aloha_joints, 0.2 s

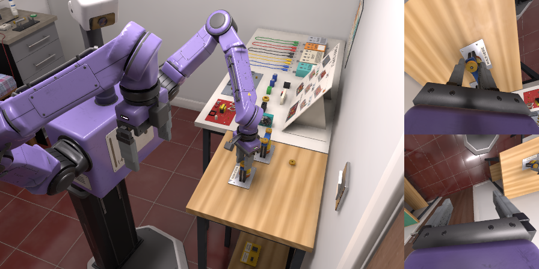R joints 162 36 61 85 27 -152 109, 377 -194 491, 0 0 -100, 0 100 0, 94. L joints 151 42 23 125 -43 -66 130, 413 237 105, 0 0 -100, -90 43 0, 33. Torso joints 741. Base. Camera 729 -564 941, -40 66 -64, 85 52 0
[2.635, 0.730, 0.393, 2.183, -0.752, -1.149, 2.274, 0.36, 2.834, 0.623, 1.069, 1.481, 0.477, -2.645, 1.905, 1.00, 0.741, 0.000, 0.000, 0.000]

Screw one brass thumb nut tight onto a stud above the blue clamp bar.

[2.636, 0.729, 0.392, 2.182, -0.749, -1.148, 2.326, 0.36, 2.834, 0.621, 1.069, 1.479, 0.478, -2.646, 1.905, 1.00, 0.740, 0.000, 0.000, 0.000]
